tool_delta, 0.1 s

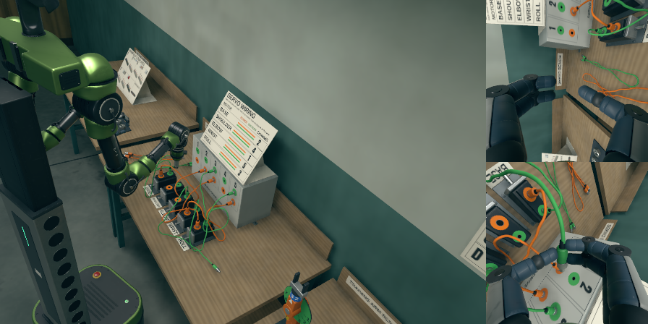R -206 1111 1517, -7 72 69, 1 -69 73, 8, tips 0 -20 128, 12 6 129, -12 5 130. L -481 1037 1618, 85 44 29, -39 89 -22, 30, tips 0 24 130, 12 -23 130, -12 -23 131. Base. Camera 1359, 7 59 81, 99 -11 0

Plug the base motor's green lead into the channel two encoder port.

R461527501503515466492t500518489i500486490m500486491 L500500500500500500499t500500500i500500500m500500500 B500500500
